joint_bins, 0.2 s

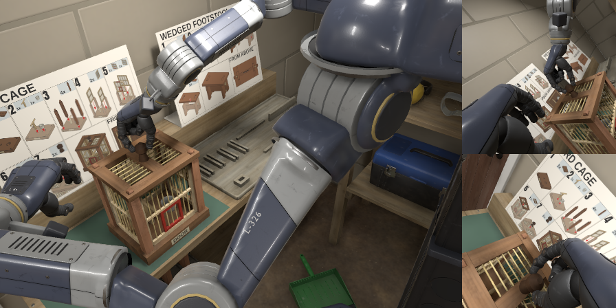R joints -7 88 -102 69 54 -63 74, 550 147 265, 5 0 -100, 96 27 4, 8, tips 6 31 124, 26 63 125, 7 45 70, -10 42 62, -22 41 56. L joints 67 56 -53 58 114 -90 -82, 518 356 307, 25 -51 -82, -36 73 -57, 34, tips 15 -22 124, 21 -71 126, 4 -71 126, -13 -72 122, -28 -74 109. Torso joints 755. Base. Camera -2 604 751, 44 -66 -61, -85 -52 -5

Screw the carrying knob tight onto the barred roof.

128 128 128 128 128 128 128 0 130 128 128 125 129 129 128 128 128 128 128 128 128 128 128 128 128 128 128 128 128 128 93 128 128 128 128 128 128 128 128 128 128 128 128 128 128 128 128 128 128 128
